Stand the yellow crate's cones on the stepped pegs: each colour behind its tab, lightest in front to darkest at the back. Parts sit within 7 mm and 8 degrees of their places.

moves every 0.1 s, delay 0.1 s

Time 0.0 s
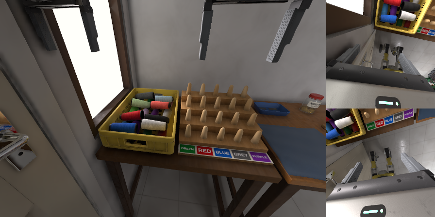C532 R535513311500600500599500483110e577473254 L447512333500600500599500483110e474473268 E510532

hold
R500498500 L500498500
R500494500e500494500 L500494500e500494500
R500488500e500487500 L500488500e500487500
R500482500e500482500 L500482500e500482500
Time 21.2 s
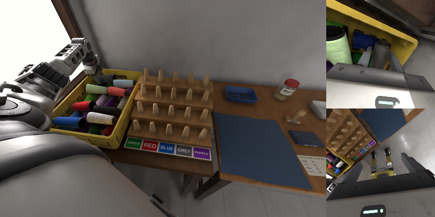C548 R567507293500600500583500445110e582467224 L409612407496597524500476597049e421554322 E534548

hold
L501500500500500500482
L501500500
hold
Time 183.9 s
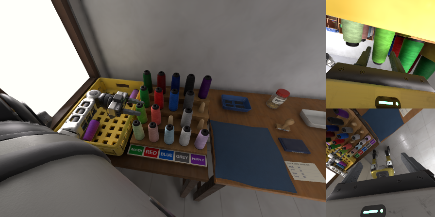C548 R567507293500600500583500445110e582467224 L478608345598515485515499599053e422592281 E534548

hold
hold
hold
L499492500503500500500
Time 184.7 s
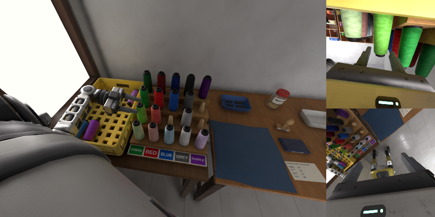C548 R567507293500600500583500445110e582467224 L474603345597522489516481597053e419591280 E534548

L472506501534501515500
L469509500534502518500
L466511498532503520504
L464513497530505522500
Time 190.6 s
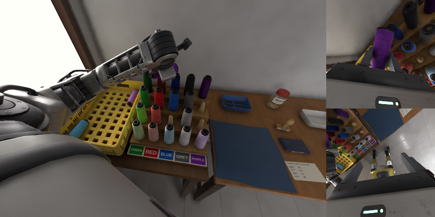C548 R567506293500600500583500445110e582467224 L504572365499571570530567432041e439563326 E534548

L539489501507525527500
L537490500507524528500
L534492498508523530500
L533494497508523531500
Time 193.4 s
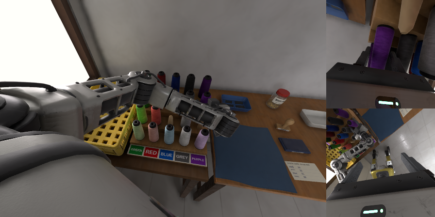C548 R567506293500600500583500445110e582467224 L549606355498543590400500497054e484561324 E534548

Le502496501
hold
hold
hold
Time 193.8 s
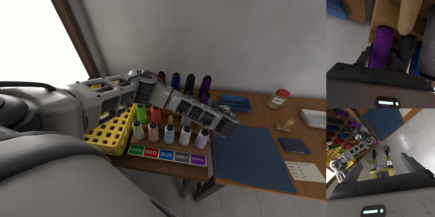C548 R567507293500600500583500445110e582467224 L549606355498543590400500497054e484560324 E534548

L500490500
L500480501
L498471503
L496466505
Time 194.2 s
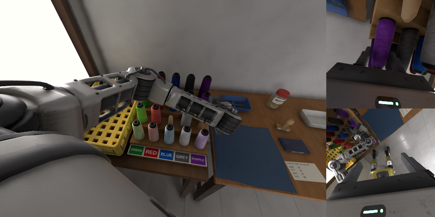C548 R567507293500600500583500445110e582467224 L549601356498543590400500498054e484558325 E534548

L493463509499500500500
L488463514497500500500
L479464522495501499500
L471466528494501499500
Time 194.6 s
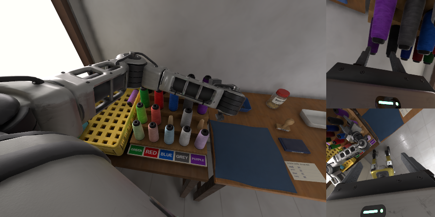C548 R567507293500600500583500445110e582467224 L545584360499546589400500498054e479550330 E534548

L463471532492502500500
L457476533490503500507
L453482532490503500500
L450488530490503501505
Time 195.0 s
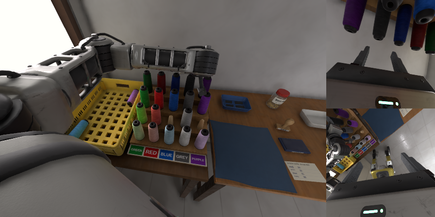C548 R567507293500600500583500445110e582467224 L528572374502557582400501502061e458541335 E534548

L448493528490504502500
L445497526491504502503
L443501522491504502500
L443506519491505502500
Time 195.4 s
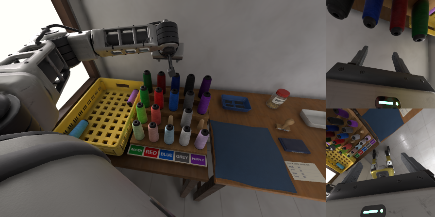C548 R567507293500600500583500445110e582467224 L504570386505569572400499508069e434537332 E534548

L443511516491505501500
L442516512491505501500
L444521508491505502500
L449526504491505502500
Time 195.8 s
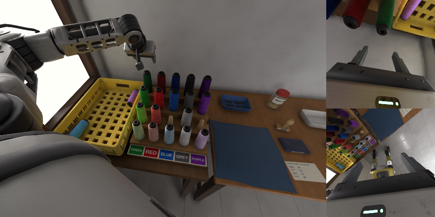C548 R567507293500600500583500445110e582467224 L478575392509578562401499516069e414534322 E534548

L453532500491505502500
L457538497492505502500
L464546495493505501500
L471552494494504501500
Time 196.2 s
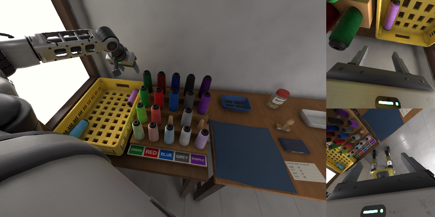C548 R567507293500600500583500445110e582467224 L459590392511586550403499523069e404533313 E534548

L480554495496502501500
L489552496497501500500
L496542497499501500500
L498530499
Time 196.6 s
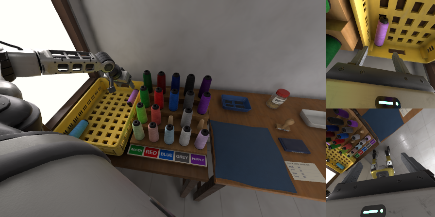C548 R567507293500600500583500445110e582467224 L451613390513589545404500527069e403536312 E534548

L500516499
L500505500
Le501496502
hold
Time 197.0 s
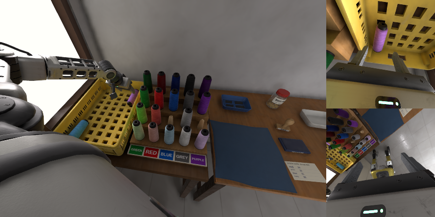C548 R567507293500600500583500445110e582467224 L451620390512588545404500527069e405538314 E534548

hold
hold
L500515500
L501531501500499500500
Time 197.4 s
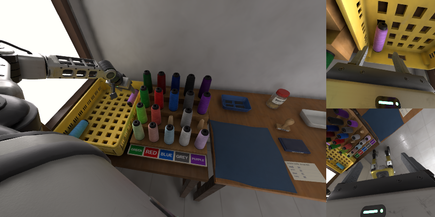C548 R567507293500600500583500445110e582467224 L451620390513588545404500527069e405537314 E534548

L501539502
L500539501
L500531501
L500521501
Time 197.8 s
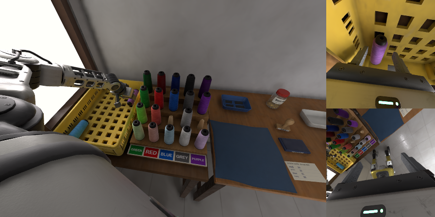C548 R567507293500600500583500445110e582467224 L451637390512588545403500526069e411543318 E534548

L500511500
hold
hold
L500499500500500500462
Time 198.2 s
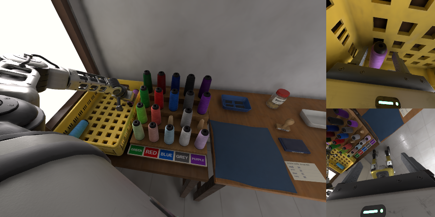C548 R567507293500600500583500445110e582467224 L451641390512588545403500526069e413546319 E534548

hold
hold
hold
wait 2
L500488500
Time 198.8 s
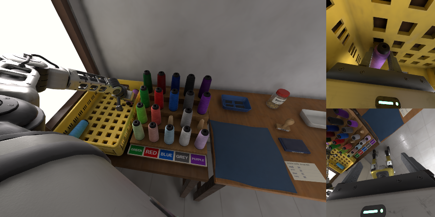C548 R567507293500600500583500445110e582467224 L451641390512588545403500526040e413546319 E534548

L500475500
L500465499
L501459497
L503452495
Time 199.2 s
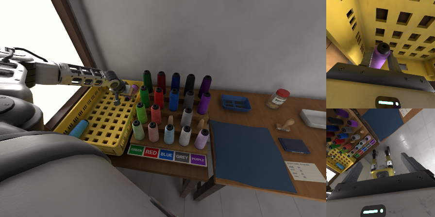C548 R567507293500600500583500445110e582467224 L451629390512588545403500526040e409542317 E534548

L505446492
L509442488
L514440484499499500500
L520441479499497499500
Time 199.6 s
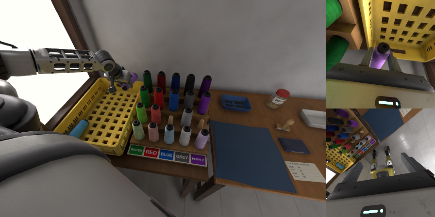C548 R567507293500600500583500445110e582467224 L454605386512588545403500526040e402534311 E534548

L525444476499494497500
L531450474498489494500
L536456472497484492500
L540462471497478489500
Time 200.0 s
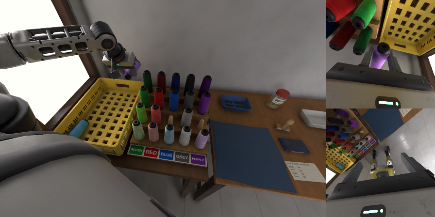C548 R567507293500600500583500445110e582467224 L466581375512589545401506513040e400531309 E534548

L542468471497474486500
L543476473497471484500e522499523
L543482475497470482500e526498524
L543486478498469480500
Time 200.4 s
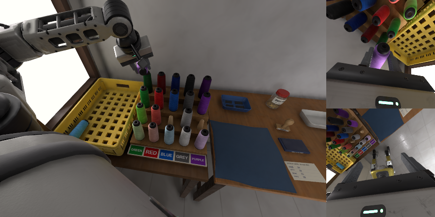C548 R567507293500600500583500445110e582467224 L484569363512588546408527473040e407531316 E534548

L543490479499469479500
L544493481501471477500
L544496482502472475500
L544499483501472474500
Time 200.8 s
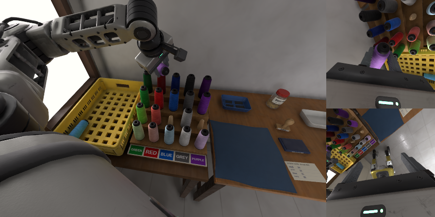C548 R567507293500600500583500445110e582467224 L503564354519582553442553438040e420532326 E534548

L543501484501473472500
L542504485501475471500
L540506486500476470500e537518508
L537508486499476469500e535521505
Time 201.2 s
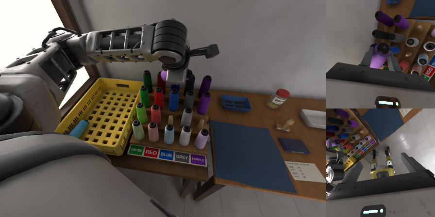C548 R567507293500600500583500445110e582467224 L522565347528571564496568426040e437538333 E534548

L534510487498477468500e533525501
L530512488497479467500
L527513489496480465500
L525516489495481465500
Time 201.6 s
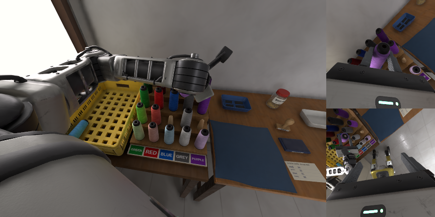C548 R567507293500600500583500445110e582467224 L537570341537558573551553432040e452549334 E534548

L523520490494482466500
L520526492493484468500
L515530494492487472500e504531483
L509530497494492482500e499522487
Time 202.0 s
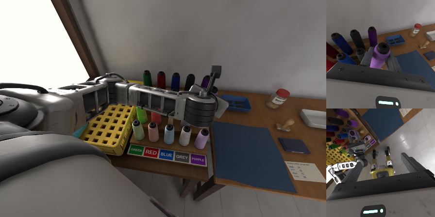C548 R567507293500600500583500445110e582467224 L546580337542545579584512448040e459566327 E534548

L504527499497496491500e497514491
L501516500e498507495
hold
hold
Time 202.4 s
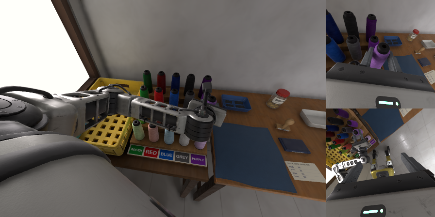C548 R567506293500600500583500445110e582467224 L548589337543543579588499452040e459573323 E534548

hold
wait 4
L500510500499499499500
L500521500
L500528500
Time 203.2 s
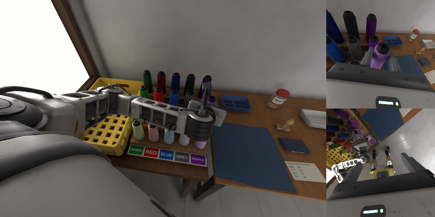C548 R567506293500600500583500445110e582467224 L548591337543543579588499453040e458573322 E534548

L500529500
L500527499e497506495
L500522499e498504496
L500516500e499503497
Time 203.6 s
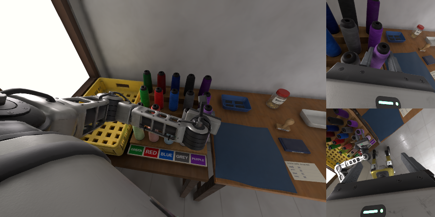C548 R567506293500600500583500445110e582467224 L548603337543543579588498453040e457577319 E534548

L500512500500500500513
hold
L500502499
hold
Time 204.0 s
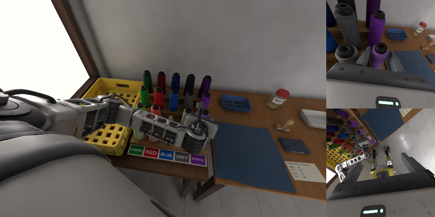C548 R567507293500600500583500445110e582467224 L548609337543543579588498453053e457579318 E534548

L500500500
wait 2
L499490500
L498480501499500500500
L494473502498500500500
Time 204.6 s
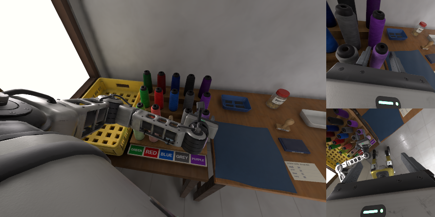C548 R567507293500600500583500445110e582467224 L548607337543543579588498453053e457579318 E534548

L488470504497499500500e492487510
L477470509492498502500e482481513
L465473513486497504500e471477513
L453480515482497505500e459472511
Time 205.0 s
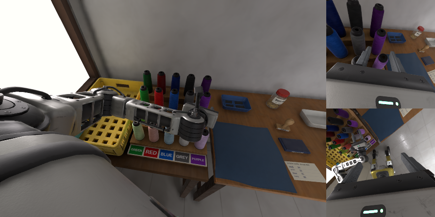C548 R567507293500600500583500445110e582467224 L542595339542549577589496454053e452573322 E534548

L446487516480497507500e451469506
L442493515480496508500e448467500
L440498512480496508497
L438502509481496507500
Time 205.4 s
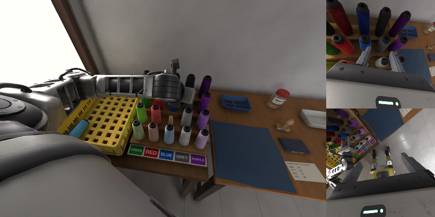C548 R567507293500600500583500445110e582467224 L519588345532572561592492461053e431559325 E534548

L437504506482496507500
L437507503484497507500
L436509502485497507500
L436510500485496507500
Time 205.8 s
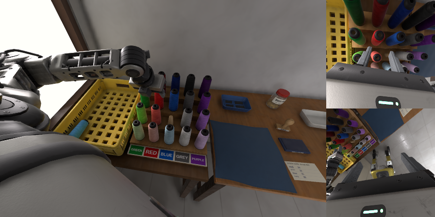C548 R567507293500600500583500445110e582467224 L492589348521589541594492468050e408543316 E534548

L437511499485496507500
L437513498485497508500
L437514498485497508500
L437516497485496508500
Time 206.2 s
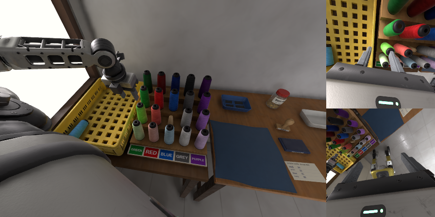C548 R567507293500600500583500445110e582467224 L464594348510597520596496474050e396526303 E534548

L438517497485496508500
L439518498485496509500e497495494
L439520498485497509500e499502499
L440522498486497509500
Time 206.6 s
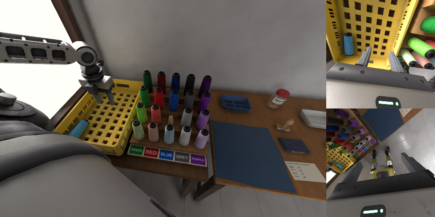C548 R567507293500600500583500445110e582467224 L436601347497600498598502480050e393519298 E534548

L441523498487497508500
L446524499489498507500
L452524499491499506500
L464521499495500504500
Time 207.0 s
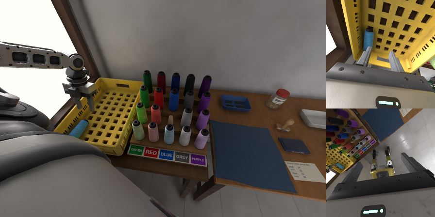C548 R567507293500600500583500445110e582467224 L410612346487597477598509483050e394522300 E534548

L477517499
L489509500500500501500
L497503500
hold
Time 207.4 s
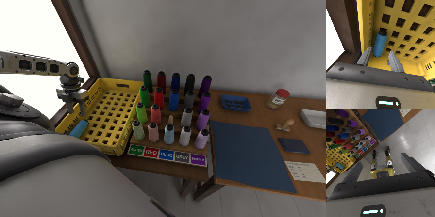C548 R567507293500600500583500445110e582467224 L399619345484595472598512483050e395525302 E534548

hold
hold
hold
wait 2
L499516500
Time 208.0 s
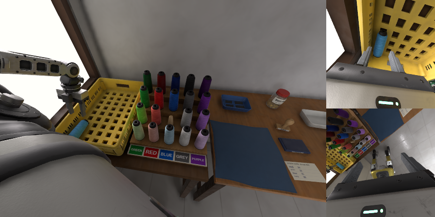C548 R567507293500600500583500445110e582467224 L399619345484595473598512483050e395526302 E534548

L497532500
L496539499500501500500
L495538499
L496530500
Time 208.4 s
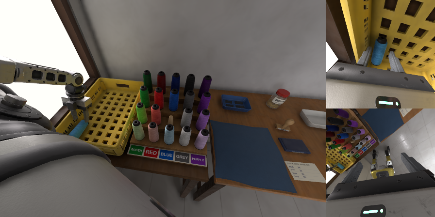C548 R567507293500600500583500445110e582467224 L398632345484595473598512482050e397532305 E534548

L497521500
L499511500
hold
hold
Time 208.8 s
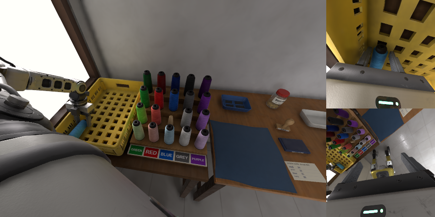C548 R567507293500600500583500445110e582467224 L397640345483595473598512482050e400539308 E534548

L500500500500500500480
hold
L500500500
hold
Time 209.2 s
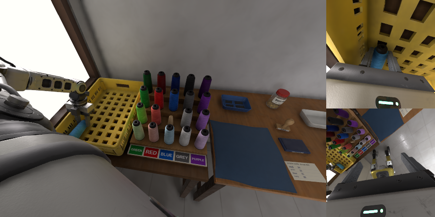C548 R567507293500600500583500445110e582467224 L397640345483595473598512482039e400539308 E534548

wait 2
L500491500
L500481500
L501474500
L502472499
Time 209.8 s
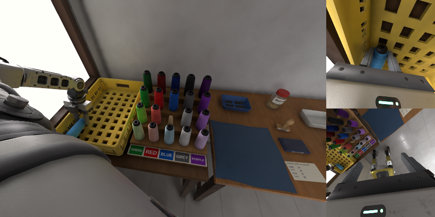C548 R567507293500600500583500445110e582467224 L397635345483595473598512482039e398536307 E534548

L503469499
L506466500
L512459499
L518452498
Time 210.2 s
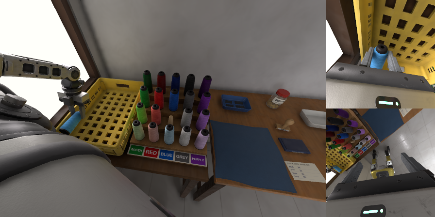C548 R567507293500600500583500445110e582467224 L399620345483595473598512482039e396527303 E534548

L527449497500500500500
L536449496501500500500
L544452497505500499500e495490488
L549457499509500498500
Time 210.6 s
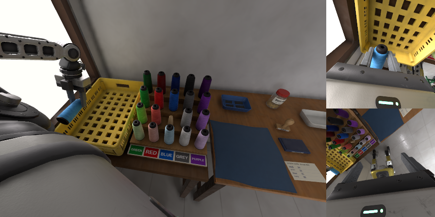C548 R567507293500600500583500445110e582467224 L412598344483595476598513482039e394517298 E534548

L553463501513500497500
L556468503518501496500
L559474506522501495500
L561478509524501495500
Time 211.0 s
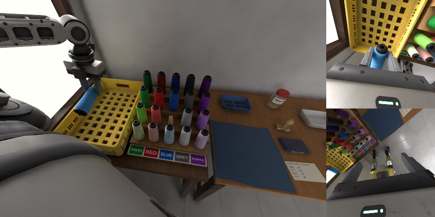C548 R567507293500600500583500445110e582467224 L436582344487599499598513484039e392516295 E534548

L562482511525501494500
L563485512526501494500
L563488513526502494500
L563491513526502494500
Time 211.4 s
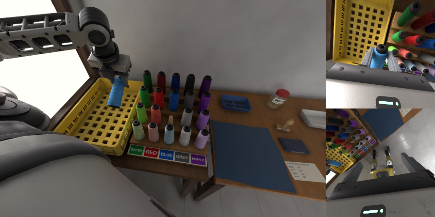C548 R567507293500600500583500445110e582467224 L464574349495593537599511487039e396526304 E534548

L563494512526501493500e546551538
L562496509527501493500e551546532
L558498505528502493500
L553501500528502493500
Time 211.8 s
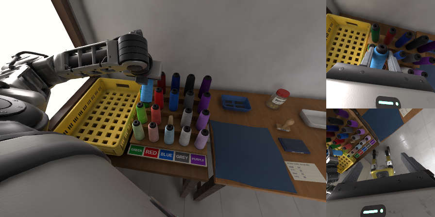C548 R567507293500600500583500445110e582467224 L491572354504570571599506488039e416548321 E534548

L545506492526503493500
L537510485525503494500
L526516477521502495500
L516522472515502496500
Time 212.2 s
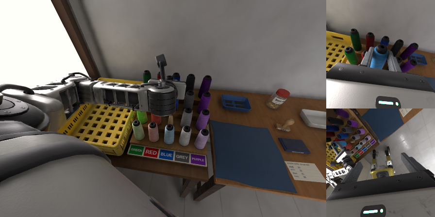C548 R567506293500600500583500445110e582467224 L509575349512538592599501486039e434564324 E534548

L506525479508501498500e508516492
L500524489503501499500
L499514497
hold
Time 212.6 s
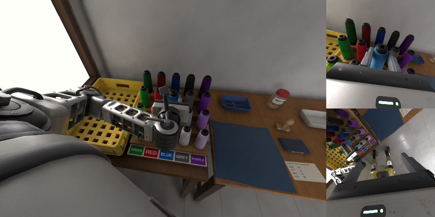C548 R567507293500600500583500445110e582467224 L512586342515528595599500485039e439572320 E534548

L500500500
hold
L500502500
L500510500
L500520500
